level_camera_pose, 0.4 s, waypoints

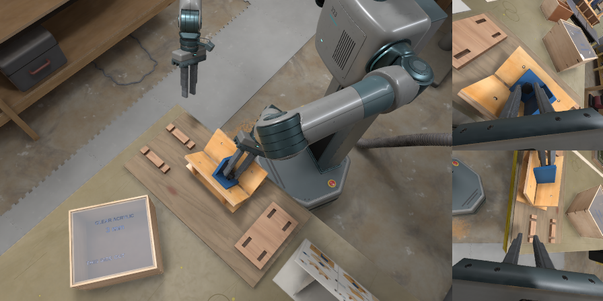R -124 1069 753, -6 87 -49, -64 -41 -64, 29. L 39 1154 459, -51 71 -49, -82 -56 4, 35. Base. Camera 1254, 1 90 43, 100 -2 0
R469767438494587451436459436029 L510788365449571451418444504035 B500500500

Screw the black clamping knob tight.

R469767438493587451436458436029 L511787366449570451428434480034 B501500500
